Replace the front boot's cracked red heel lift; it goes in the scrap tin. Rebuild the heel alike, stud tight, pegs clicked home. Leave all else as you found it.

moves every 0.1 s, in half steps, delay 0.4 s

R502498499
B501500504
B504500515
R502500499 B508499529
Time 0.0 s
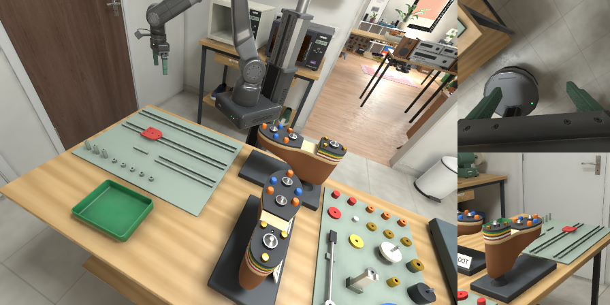C541 R429609511500600500444500583110e498489502

B512499543
B515499554
B518499563
B519499569
B520499573
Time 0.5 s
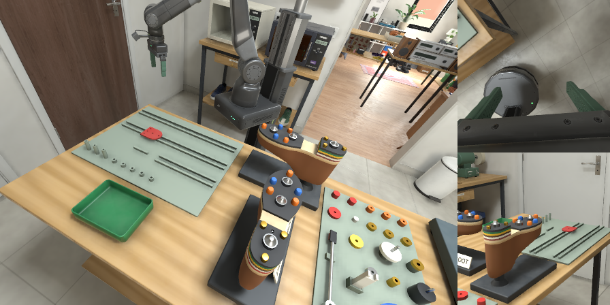C541 R428609499500600500437500578110e497489497

B520499573
B519499569
B517499563
B515499554
B512499543
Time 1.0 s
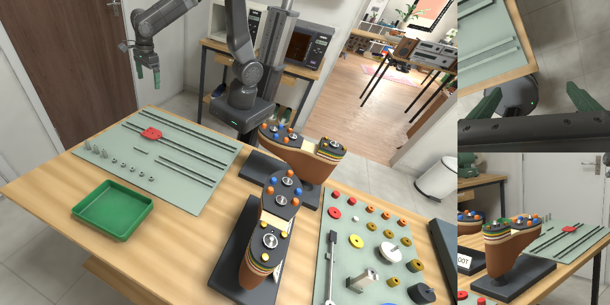C541 R428609461500600500419500559110e495489476

B508499530
B504500515
hold
hold
hold
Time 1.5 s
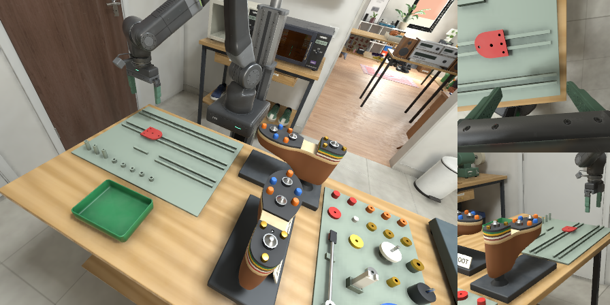C541 R434609434500600500410500543110e498489462

hold
R504498500
R517494494498494501500
R533488485497488499500
R558480473496482500500
R579474466494474501500
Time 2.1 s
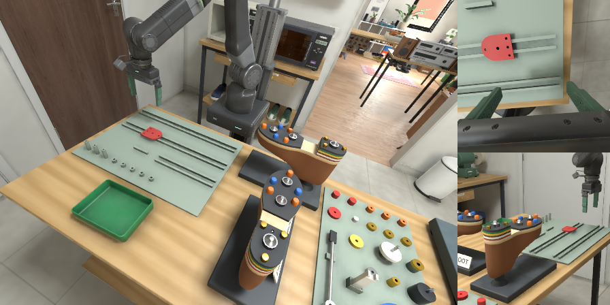C541 R434609433500600500409500542110e498488462

R592468460491470500500
R594468456491468500500
R594468456493468499500
R595468458493468499500
R597468457490468498500
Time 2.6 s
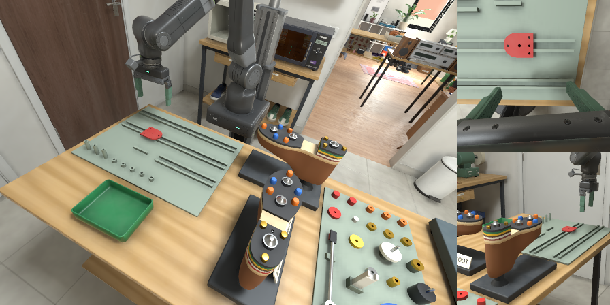C541 R449604427500600496404501527110e510484466

R596468456490468498500
R594468456490466498500
R594468456493466499500
R594468456493468499500
R594468456490466498500
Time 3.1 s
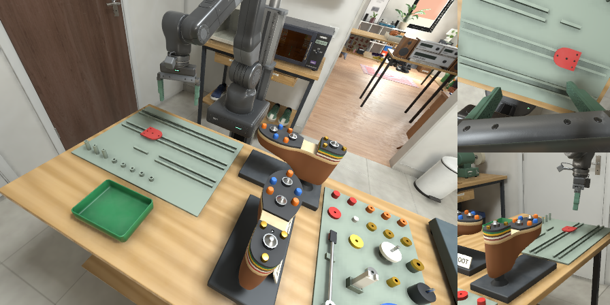C541 R475595415503599489400502496110e525480475

R591472458490466498500
R589474459490466498500
R588476457492468497500
R589478459494470496500
R593480457493472494500
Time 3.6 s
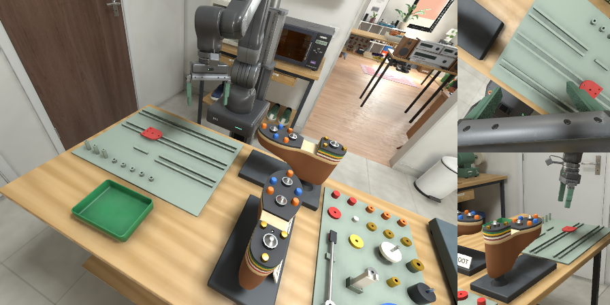C541 R500587403507598483406501465110e531479483

R596480456493472494500
R599484457495470494500
R601486456495470494500
R594488456494468492500
R585490461494466492500
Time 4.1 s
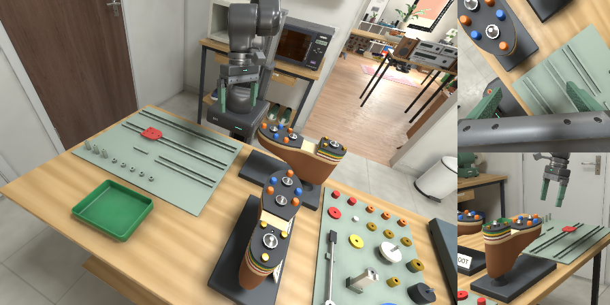C541 R525581392515597480420500440110e533479483

R577494467495468494500
R572494469495472494500
R575496467495478494500
R579500466497482495500
R566502472498486496500
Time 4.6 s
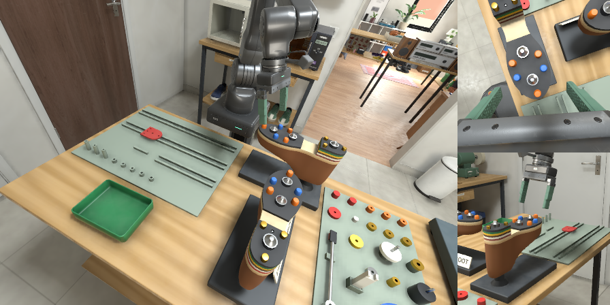C541 R552578380527595482444500417110e535480474

R543502483498488496500
R519500493
hold
hold
hold
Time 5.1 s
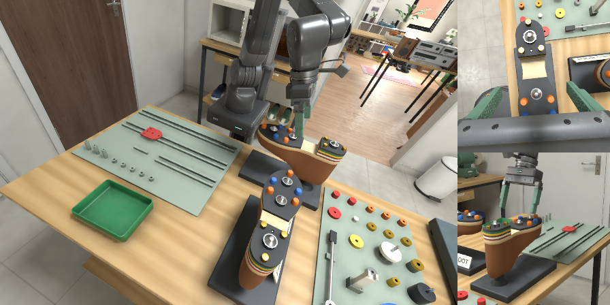C541 R569578372533593485457500410110e540482464

hold
hold
R497498503
hold
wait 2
R513494494503500505460
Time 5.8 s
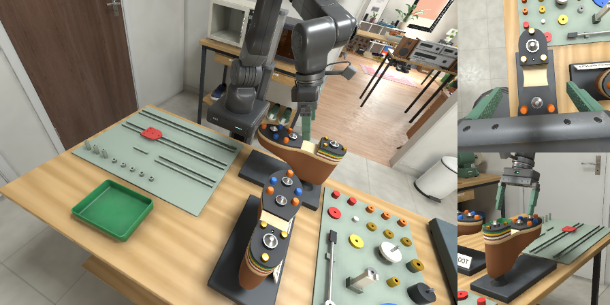C541 R571578372534593485459500409110e540482464

R529488487506500513460
R550484475509500520460
R565478468513502527460
R568480466512502532460
R561486470512500532460
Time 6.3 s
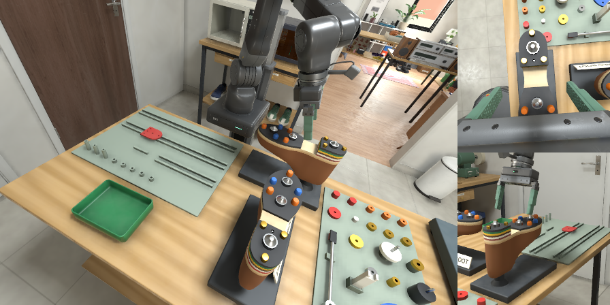C541 R574577370530595487459500409104e542483462

R550496475511500524460
R542508481508502516467
R529524487504500509500
R520540491
R509542496
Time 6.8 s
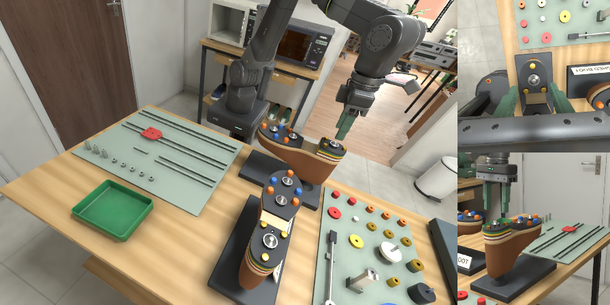C541 R591573362504600498458500409032e557490447

R503536501
R499526503
R499516503
R497508503
hold
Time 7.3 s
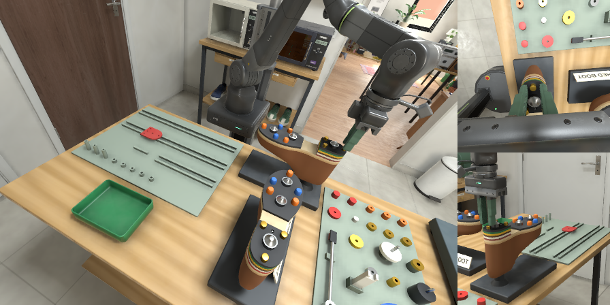C541 R596582359499600500458500409020e563495441

hold
R497502503
R497496503500502500480
hold
hold
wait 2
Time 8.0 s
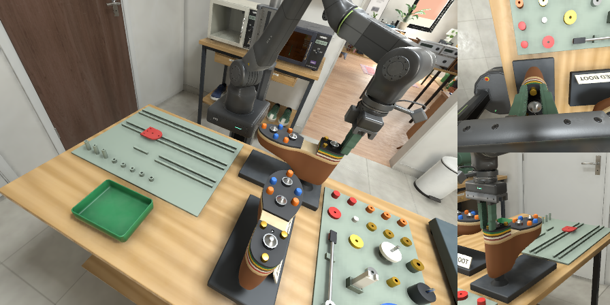C541 R596584359500600500458500409020e563495441

hold
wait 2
R499476503
R499452503
R497424503
R495412503
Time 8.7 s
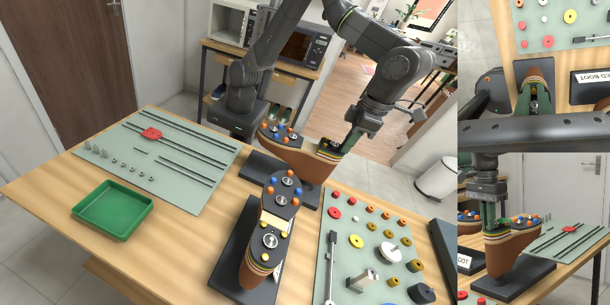C541 R596584360500600500457500410010e563495441

R478438504
R454466506
R425486508
R401496510
R393504512
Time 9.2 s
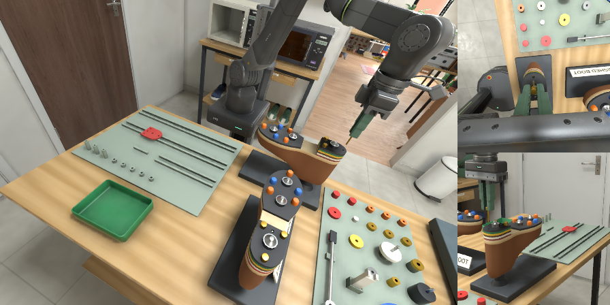C541 R594568360500600500458500409010e560492445

R393508512
R395512511
R395514511
R393514512
R393514512
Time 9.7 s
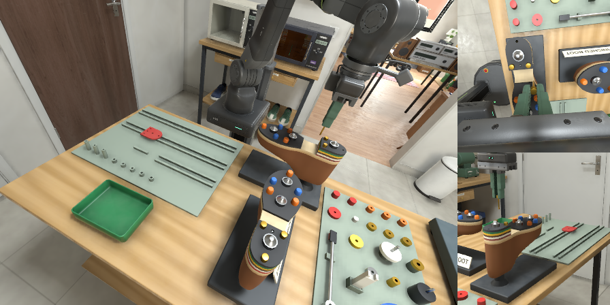C541 R568567362501600500457500409010e548487450

R395516511
R396520513
R396522513
R397524510
R397528510
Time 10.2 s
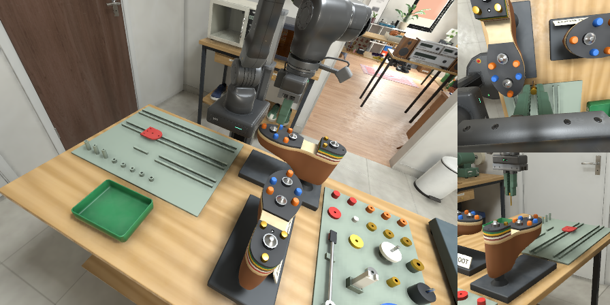C541 R540571365501600500457500409010e539485453

R398530512
R399530511
R399530511
R399530511
R399532511
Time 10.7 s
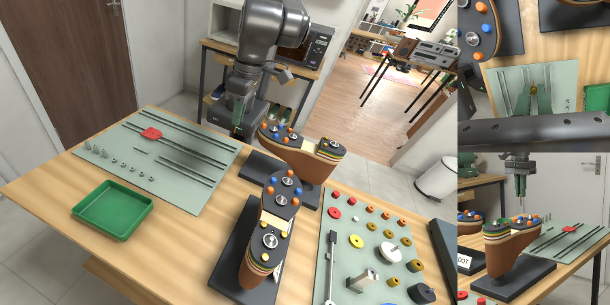C541 R511579367501600500458500409010e531486451

R399532511
R399530511
R401530510
R402532512
R399532511
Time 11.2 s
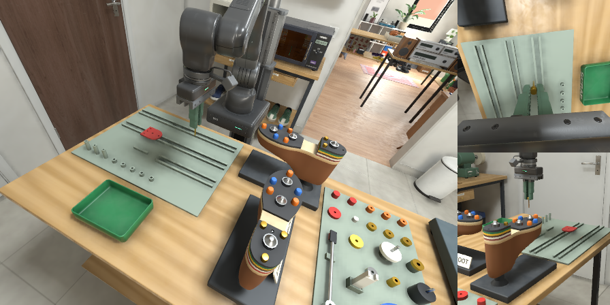C541 R484588370501600500458500409010e521489445

R399530511
R401530510
R401530510
R399532511
R402532512
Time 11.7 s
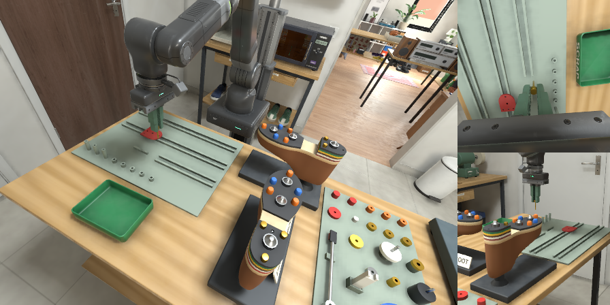C541 R456597372500600500457500409010e507496437

R406530510
R412526510
R434520509
R459512506
R481504502
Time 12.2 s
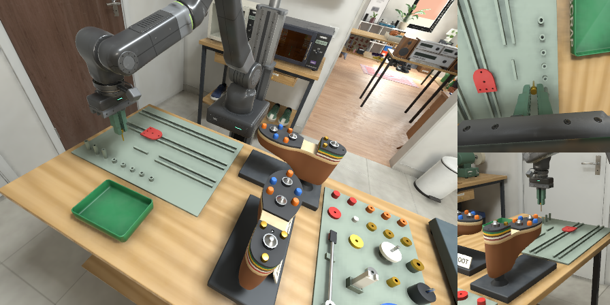C541 R428606375500600500458500409010e490506431

hold
hold
hold
hold
hold
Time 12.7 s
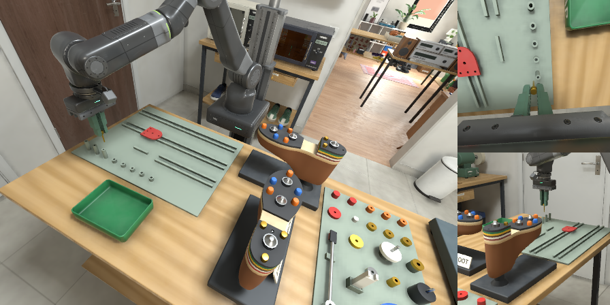C541 R418609376500600500457500409010e483511429

R506496499
hold
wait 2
R497512497
R492524493
R492528493
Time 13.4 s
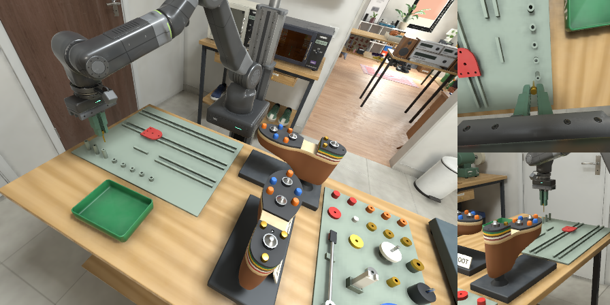C541 R418609376500600500457500410010e484511429

R496524495
R499520498
R500518500
R503512501
hold
hold
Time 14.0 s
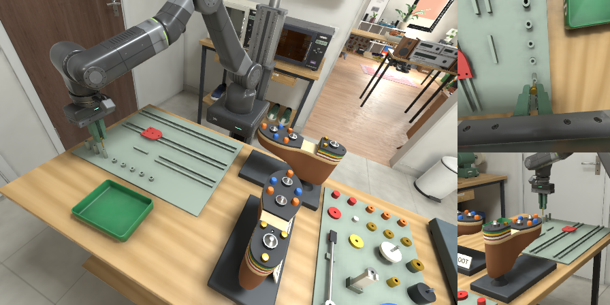C541 R416615374500600500457500410010e481515426

hold
R503516501
R501534502
R501536502
R503526501
R503514501
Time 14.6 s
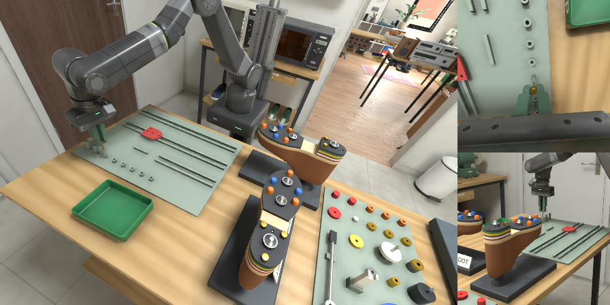C541 R416618374500600500457500410010e480516425

hold
hold
R503506501502500499510
hold
hold
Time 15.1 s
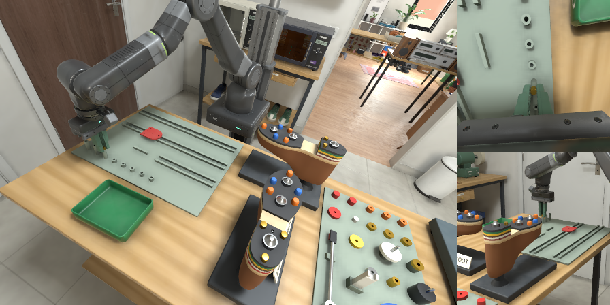C541 R416624374500600500457500410010e479519424

hold
hold
hold
hold
hold
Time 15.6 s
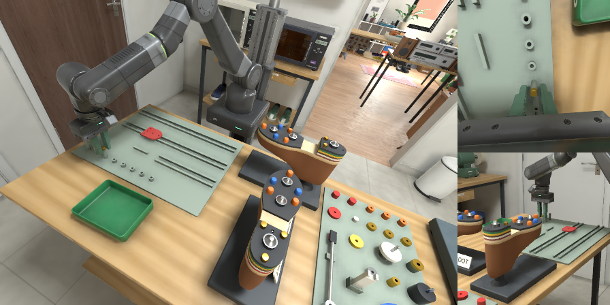C541 R416626374500600501457501410020e479519423

R500486500
R502474499
R503462501
R507454501
R526450499
R552450498
